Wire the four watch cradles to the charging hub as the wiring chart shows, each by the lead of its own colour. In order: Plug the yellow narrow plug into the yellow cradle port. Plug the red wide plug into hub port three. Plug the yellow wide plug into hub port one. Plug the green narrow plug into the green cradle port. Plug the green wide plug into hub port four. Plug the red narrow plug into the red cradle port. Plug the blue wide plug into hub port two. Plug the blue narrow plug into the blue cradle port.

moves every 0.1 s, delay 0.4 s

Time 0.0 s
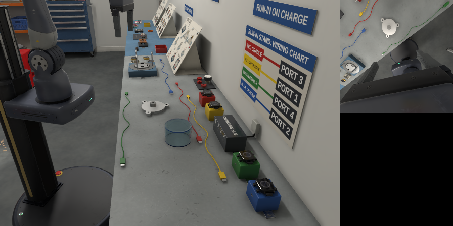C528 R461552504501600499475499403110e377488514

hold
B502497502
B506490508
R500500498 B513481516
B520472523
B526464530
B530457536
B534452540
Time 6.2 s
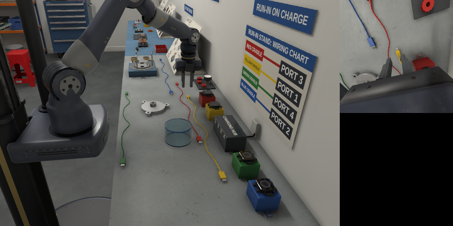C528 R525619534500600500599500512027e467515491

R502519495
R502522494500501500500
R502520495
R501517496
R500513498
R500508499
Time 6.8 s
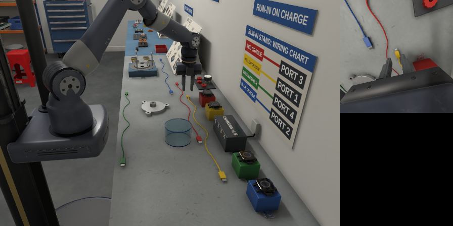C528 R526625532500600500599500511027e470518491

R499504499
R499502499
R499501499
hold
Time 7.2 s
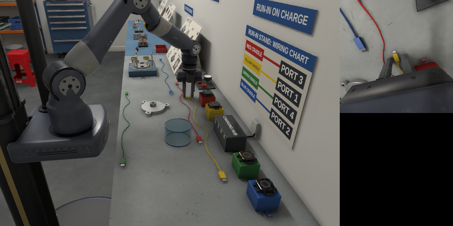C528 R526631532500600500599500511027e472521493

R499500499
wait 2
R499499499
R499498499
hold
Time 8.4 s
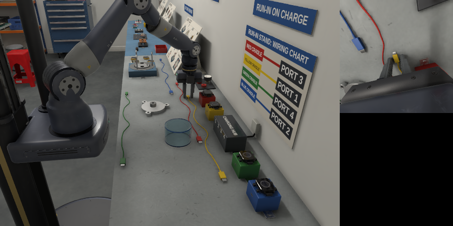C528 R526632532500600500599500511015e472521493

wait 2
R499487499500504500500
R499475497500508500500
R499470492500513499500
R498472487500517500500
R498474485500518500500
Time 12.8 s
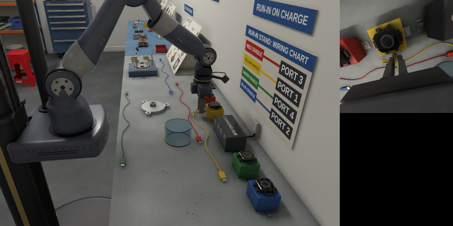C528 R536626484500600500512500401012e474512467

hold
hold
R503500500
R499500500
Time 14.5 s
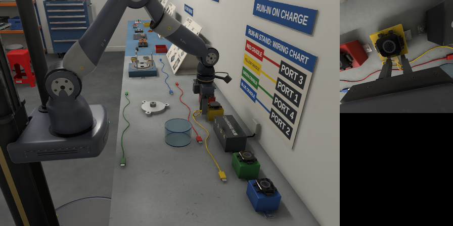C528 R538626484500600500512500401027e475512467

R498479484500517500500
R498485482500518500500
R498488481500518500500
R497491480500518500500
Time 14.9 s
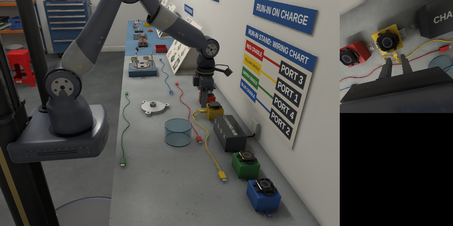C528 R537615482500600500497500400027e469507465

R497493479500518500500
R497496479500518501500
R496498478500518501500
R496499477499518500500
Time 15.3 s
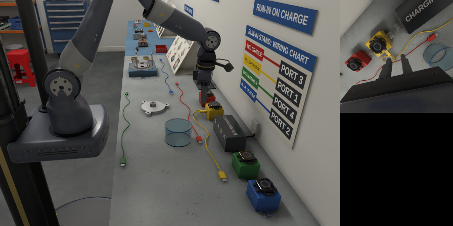C528 R536608474500600500471500404027e466504460

R496499477499518500500
R496500477500518500500
R496500477500518500500
R497500477500518500500
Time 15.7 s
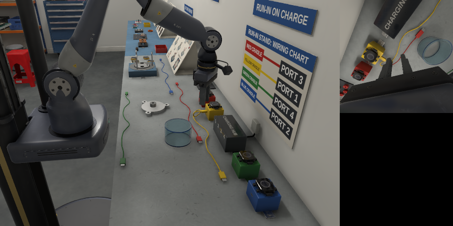C528 R535607465500600500446500416027e464503456

R497501479500517500500
R497504480500517500500
R497507482499518500500
R496511484499518500500
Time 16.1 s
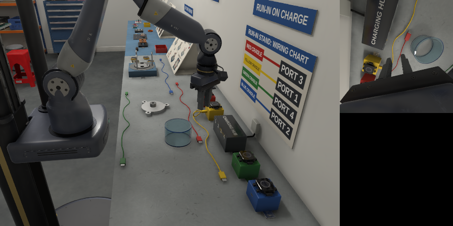C528 R534607455500600500425500434027e464502452

R497515487500518500500
R498517488500518500500
R498517490500517500500
R498515492500514500500
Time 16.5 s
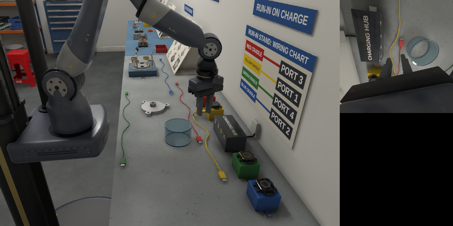C528 R533610446500600500410500456027e464503449

R498511494499510500500
R499506496499506500500
hold
hold
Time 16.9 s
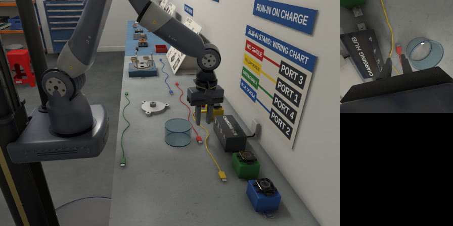C528 R532617442500600501402500481027e468505447

hold
R497506504500500499494
R495514508
R495517507
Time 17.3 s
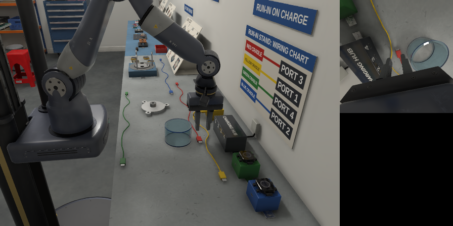C528 R532620440499600500401499488027e469506447

R495516503
R496514500
R497512500
R499510500
R499509500
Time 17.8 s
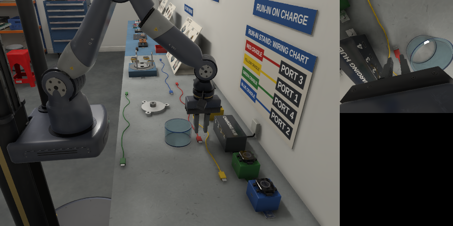C528 R531625443500600500401500488021e471507448

R499506499
hold
hold
R500499500500500500479
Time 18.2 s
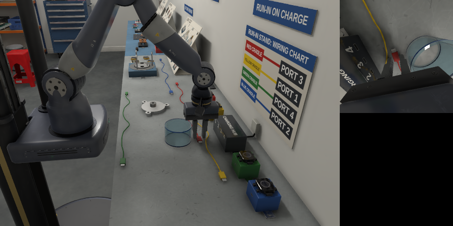C528 R530631443500600500401500488021e474510447

hold
hold
hold
hold
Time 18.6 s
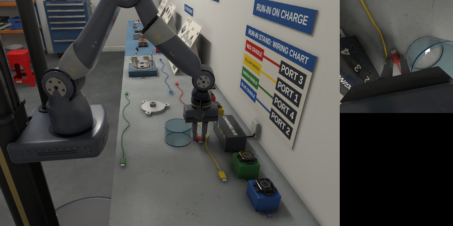C528 R530632443500600500401500488021e474510447

hold
R501489500
R503480500500499500500
R503481499500494500500
R502488498500488500500
R503493498501484500500
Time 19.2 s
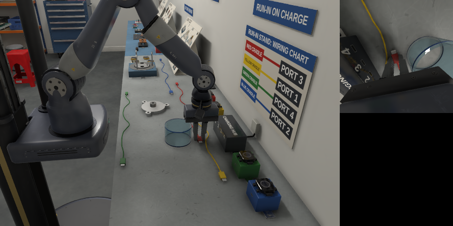C528 R530630443500600500401500488016e473509447

R503496498501483500500
R502497497500482500500
R501497497500482500500
R502498497500482500500
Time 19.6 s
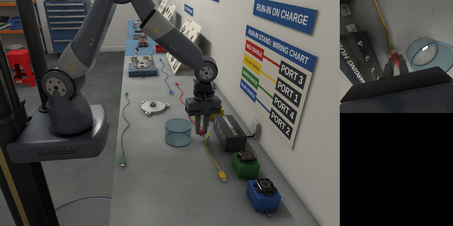C528 R532624443500600500404500473016e471507447

R502498497500483500500
R502497497500482500500
R502497497500482499500
R502497497500482499500
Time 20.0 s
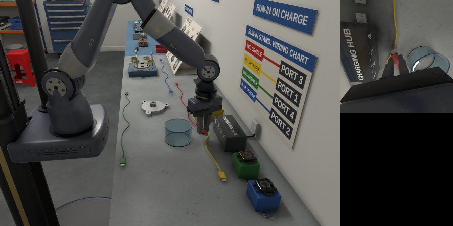C528 R533623442500600500413500451016e471507447

R502497497500482500500
R502497497500482500500
R502498497500483500500
R502497498500483500500
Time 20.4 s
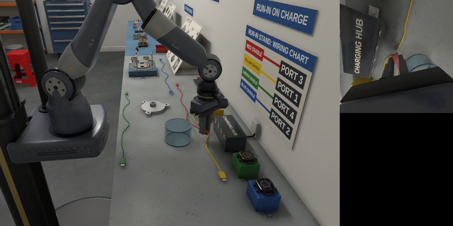C528 R534622440500600500432500427016e471508446

R502497498500482500500
R502497497500482500500
R502498497500482500500
R502498497500482500500
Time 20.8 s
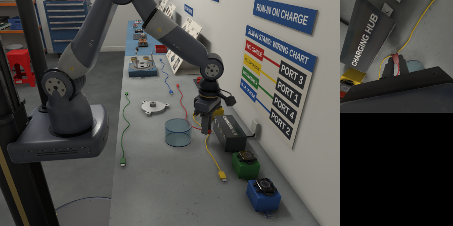C528 R535622439500600500450500413016e471508446

R502497497500482500500
R502497497501483500500
R502497498501483500500
R501498498500485499500
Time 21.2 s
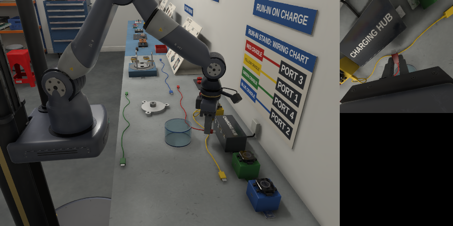C528 R536621438500600500476500403016e472508446

R501498498500488499500
R500498498500492500500
R500499499500496500500
hold
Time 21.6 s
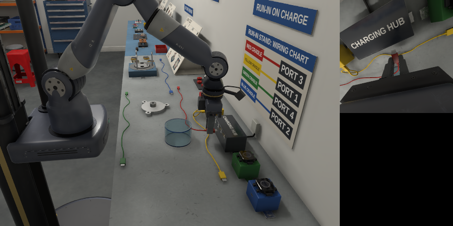C528 R537620437500600500504500400016e472508445

hold
R501507499
R503514499
R504513499
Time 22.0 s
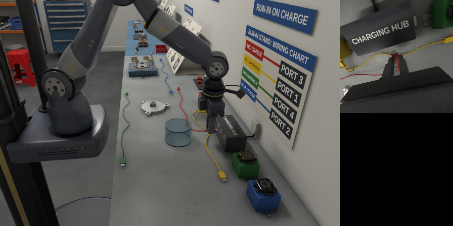C528 R538620437500600500512500401016e472508445

R505508500
R506503500
R507501500
R507499501
R509500501
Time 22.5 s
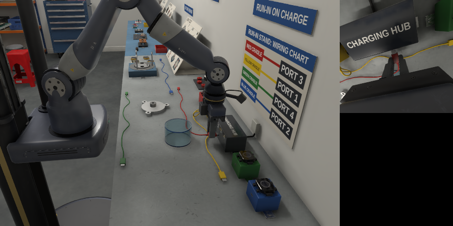C528 R539624437500600500512500401016e475511444

R511500500
R511500500
R509500500
R507500500
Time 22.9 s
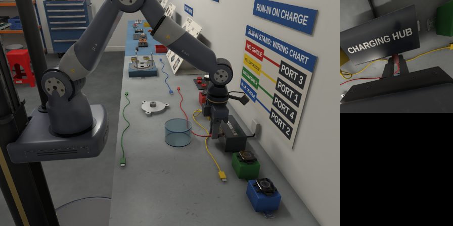C528 R542625437499600500512501401016e478513444

R503500499
R499500499
R498500499
hold
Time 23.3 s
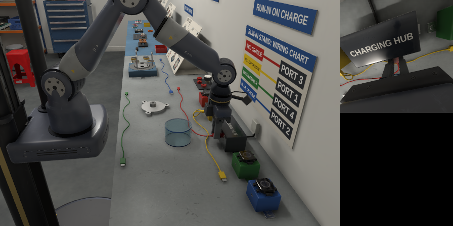C528 R543625437498600500512501401016e479514444

hold
R498499499500500500511
hold
hold
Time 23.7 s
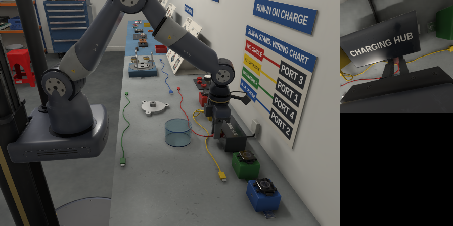C528 R543625437500600500512500401016e478513444

hold
R499494500500502500500
R499483500500504500500
R498474497500507500500
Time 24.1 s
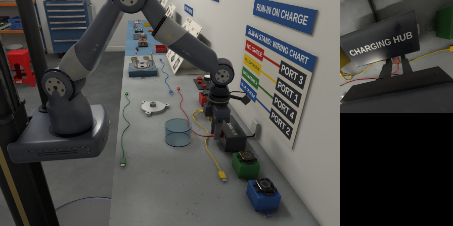C528 R543625437500600500512500401027e477513444

R498471491500512500500
R499474486500516500500
R500480484500518500500
R500486483500518501500
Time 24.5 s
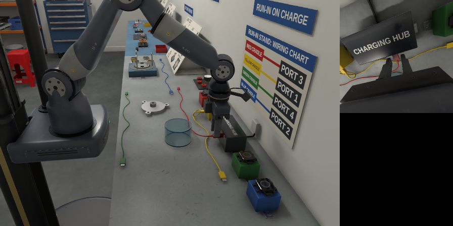C528 R542619436500600500506500400027e474510445

R500489481500518501500
R499492480500518500500
R499494479499517500500
R499497478499518500500
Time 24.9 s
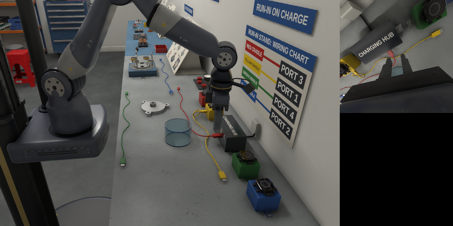C528 R542610431500600500484500401027e471508443

R499499478500518500500
R499499478500518500500
R498499477500518500500
R498500477500517500500
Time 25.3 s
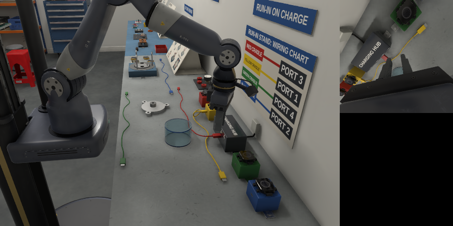C528 R542607421500600500455500411027e470508438

R499500477500518500500
R499500478500518500500
R499501479499518500500
R498504480499518500500
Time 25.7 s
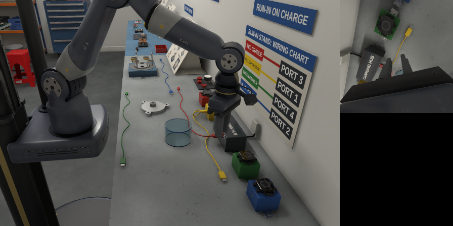C528 R542607412500600500435500424027e471509435

R499507482500518500500
R499511484500518500500
R499515488500517500500
R498517489500517500500
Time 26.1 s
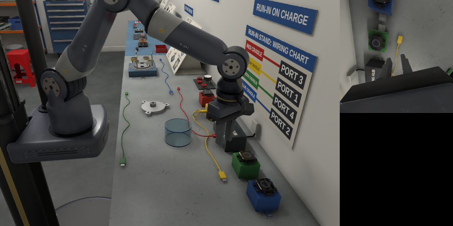C528 R542608402500600500415500447027e472511429

R499517490499517500500
R499515492499514500500
R499511495500510499500
R499506497500506499500
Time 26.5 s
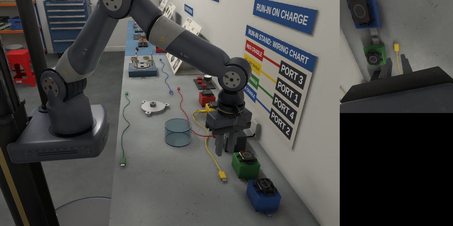C528 R542614396500600500404500472027e474515425

hold
hold
R499499500500500500500
hold
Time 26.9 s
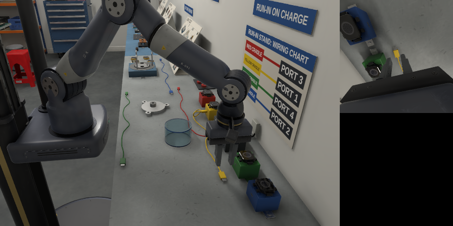C528 R541619393500600500401500487027e476517424

R499504501
R499514503
R499520504500501500500
R499520503
R499517502
R499514501
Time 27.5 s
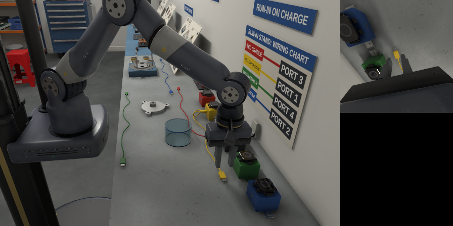C528 R541621393500600500401500488027e476518423

R499510501
hold
R499500500
R499499500500500500473
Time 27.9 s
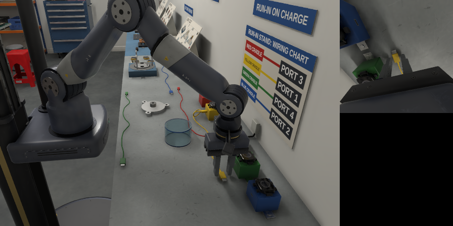C528 R541631394500600500401500489027e480522422

hold
hold
hold
hold
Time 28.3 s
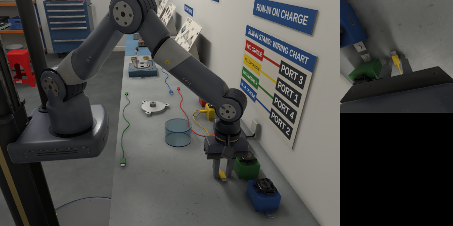C528 R541632394500600500401500489024e480522422

hold
R499488501500497500500
R498476502500494500500
R494470506500489500500
R490470511500485500500
R489471515500483500500
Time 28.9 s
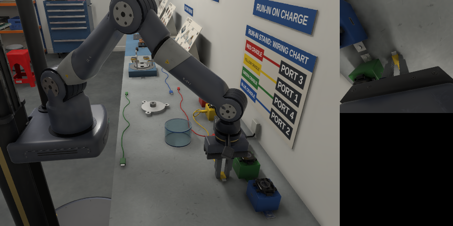C528 R541632394500600500401500489016e480521423

R488473517500482500500
R488477518500482500500
R488480519501482500500
R488484522501482500500
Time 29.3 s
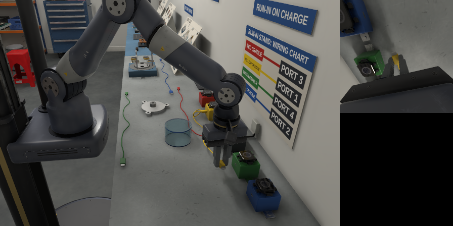C528 R539619398500600500404500471016e473513427

R489487524500482500500
R490491526500482500500
R491494528500483500500
R492497530500483500500
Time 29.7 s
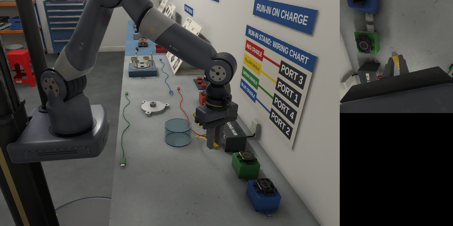C528 R534610406500600500416500446016e466506433

R492499531500482500500
R492501531501482500500
R493502531501482500500
R495503530500482500500
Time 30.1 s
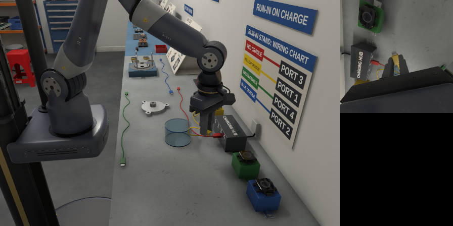C528 R530606418500600499433500425016e461502439

R498504529500482500500
R501507528501482500500
R504510525501483500500
R507513523500483500500
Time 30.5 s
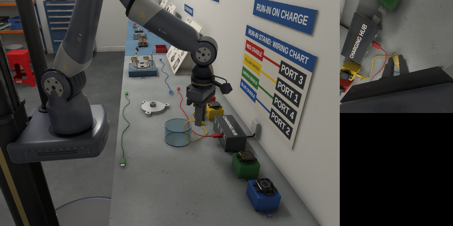C528 R527607431500600500456500410016e459500444

R511515522500482500500
R513516520500483500500
R514516518500484500500
R511512514501488500500
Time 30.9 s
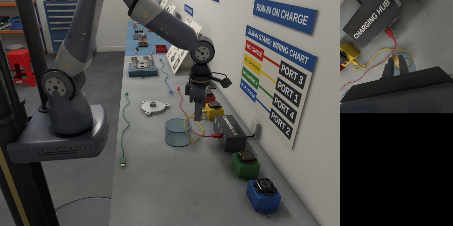C528 R528610442500600500478500402016e461500448

R507508509501492500500
R503504504500496499500
hold
hold
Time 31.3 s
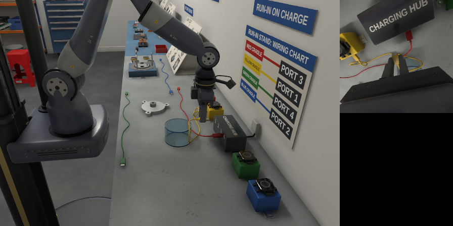C528 R534618452499600499507499400016e470506452

hold
hold
R503507500
R506513501
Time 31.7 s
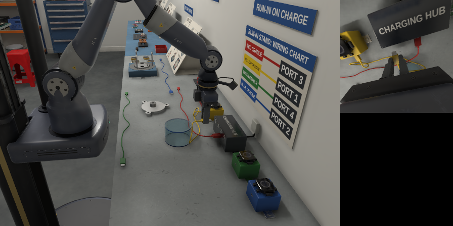C528 R535620453500600500512500401016e471507453

R507513501
R507508500
R507504500
R507500501
R507499501
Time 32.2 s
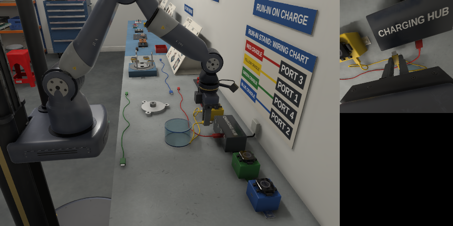C528 R537623454500600500512500401016e474510453

R508499501
R510499500
R511499501
R511499501
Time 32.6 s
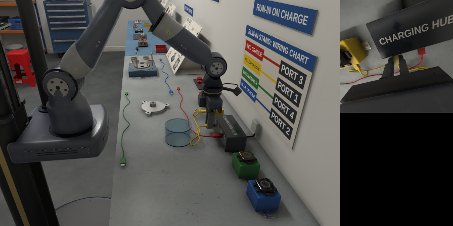C528 R540625454499600500512500401016e477512453

R506499500
R503499500
R499499499
R498499499
